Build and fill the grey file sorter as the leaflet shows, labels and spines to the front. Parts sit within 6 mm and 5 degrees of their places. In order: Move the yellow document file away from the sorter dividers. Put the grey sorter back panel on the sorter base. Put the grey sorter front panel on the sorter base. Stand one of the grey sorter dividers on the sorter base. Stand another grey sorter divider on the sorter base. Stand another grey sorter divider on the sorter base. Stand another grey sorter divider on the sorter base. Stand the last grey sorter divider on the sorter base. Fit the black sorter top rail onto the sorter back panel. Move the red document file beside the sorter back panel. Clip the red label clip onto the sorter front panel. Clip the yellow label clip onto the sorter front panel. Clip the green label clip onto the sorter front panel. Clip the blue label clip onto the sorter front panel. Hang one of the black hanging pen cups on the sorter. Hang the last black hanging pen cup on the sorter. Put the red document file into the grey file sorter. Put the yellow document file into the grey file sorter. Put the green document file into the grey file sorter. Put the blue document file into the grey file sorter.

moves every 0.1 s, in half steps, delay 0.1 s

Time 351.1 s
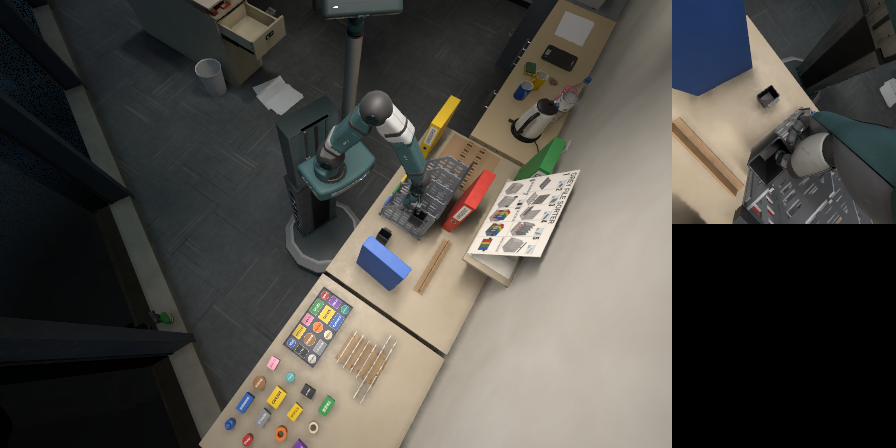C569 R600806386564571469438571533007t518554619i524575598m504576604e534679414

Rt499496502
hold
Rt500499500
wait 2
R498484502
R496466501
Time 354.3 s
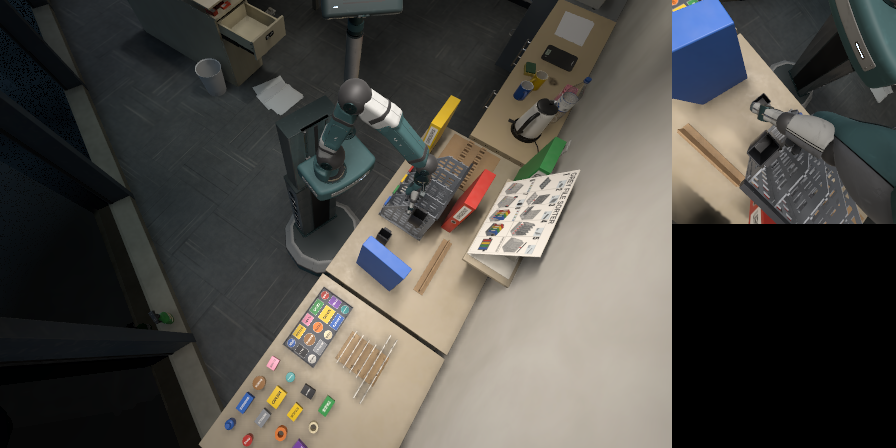C569 R597785388561572467439570538000t590564588i523570600m505572605e518674419

Rt504477504
Rt500479505
Rt499477504
Rt500478502
R496500501500504500500t501477499
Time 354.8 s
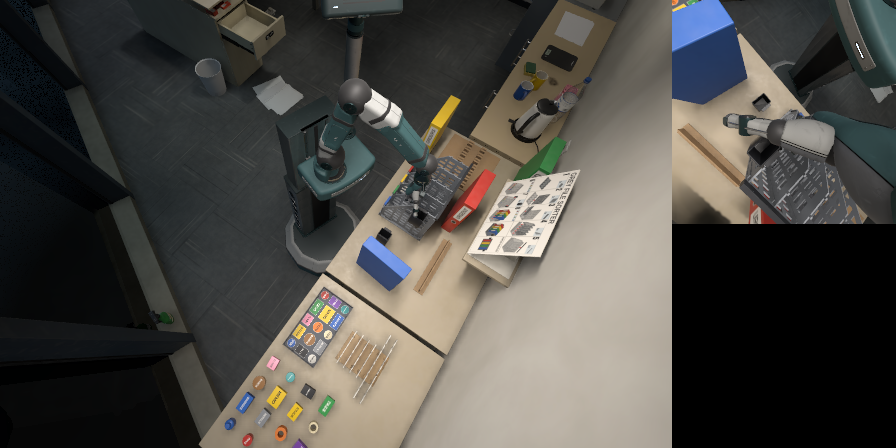C569 R597785388561572467439570538027t598529594i523570600m505572605e518674419

R480502509504520501500t499478498
R462506517506538503500t494481502
R448518519509556508500t493485503
R441532513510570510500t495491502
R444544506508576510500t494494504
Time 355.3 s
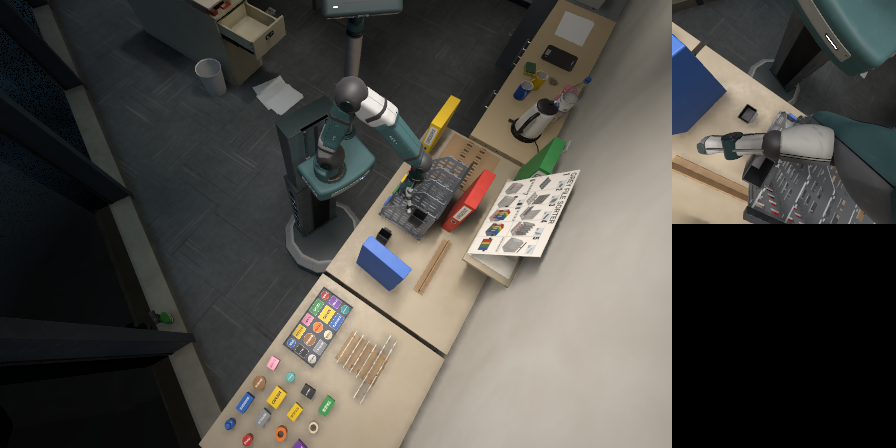C569 R588788390546575453453566559060t593496596i523570600m505572605e515673420

R449550499506578509500t490495507
R453554491506578511500t487496509
R458554486504578511500t488497508
R462556483502578509500t487497508
R465558481501578508500t486497508
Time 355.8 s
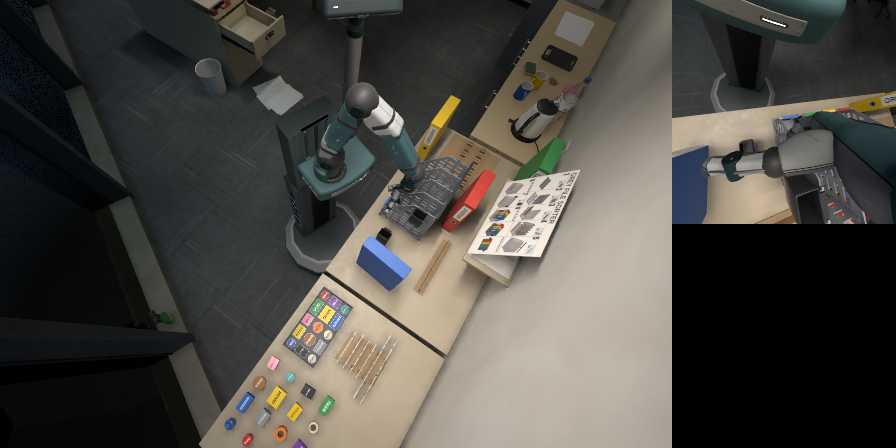C569 R573802388498580440500560580066t578490606i523570600m505572605e523675417

R469558478501578508500t487498507
R474558475499578508500t487499506
R479558472499576508500t488499505
R483556470497576506500t487499505
R485556471497578506500t487499504
